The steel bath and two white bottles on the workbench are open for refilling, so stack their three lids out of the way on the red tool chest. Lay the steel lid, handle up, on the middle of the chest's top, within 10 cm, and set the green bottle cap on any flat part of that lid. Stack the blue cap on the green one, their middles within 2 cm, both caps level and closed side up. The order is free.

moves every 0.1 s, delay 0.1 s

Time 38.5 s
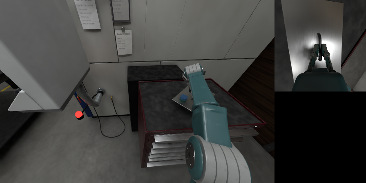C541 R591595361551585515565474428007 E583541

R492517518
R495520512
R497518504
R498511498
hold
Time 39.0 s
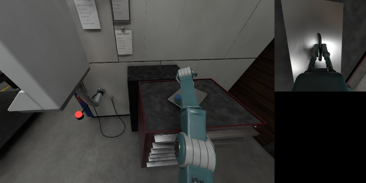C541 R589605367551585515565474428007 E583541

hold
hold
hold
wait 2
R499498496
hold
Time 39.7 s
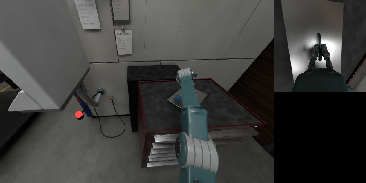C541 R589605366551585515565474428007 E583541

hold
hold
R499499498
R498501497
R498503497
R499502497
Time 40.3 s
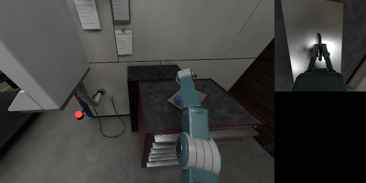C541 R589607366551585515565474428007 E583541

R499502498
R499502498
R499502498
R499502497
R499503497
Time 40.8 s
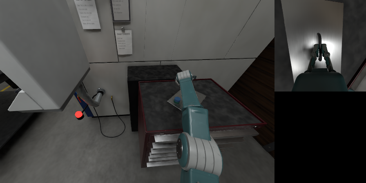C541 R589609366551585516565474428007 E583541

R499503498
R499498498
hold
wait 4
R499498498500500500521
hold
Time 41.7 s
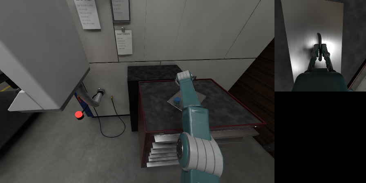C541 R589609366551585516565474428017 E583541

hold
hold
R498497497
R493488495
R487476492500500500540
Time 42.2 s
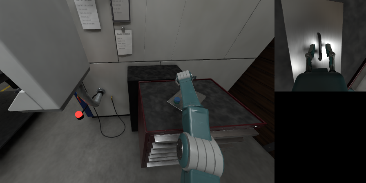C541 R587606365551585516565474428028 E583541

R482465483500500500540
R481460475500500500540
R483458469
R485462467
R488469472
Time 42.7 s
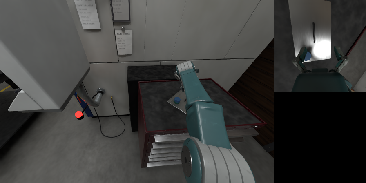C541 R579588353551585516565474428070 E583541

R492477479
R496488489
R498495496
hold
hold
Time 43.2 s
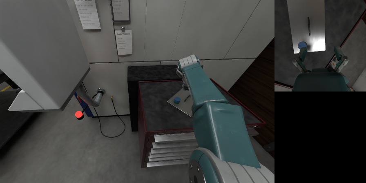C541 R577582348551585515565474428070 E583541

hold
hold
R500498499
R500498500
hold
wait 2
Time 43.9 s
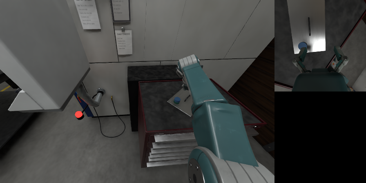C541 R577582348551585515565474428070 E583541

hold
hold
hold
hold
hold
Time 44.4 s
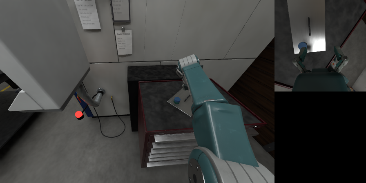C541 R577582348551585515565474428070 E583541

hold
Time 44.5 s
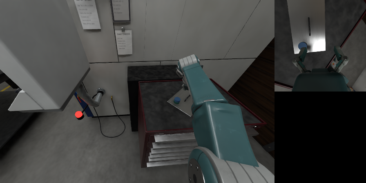C541 R577582348551585515565474428070 E583541

hold
hold
hold
hold
hold
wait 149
done
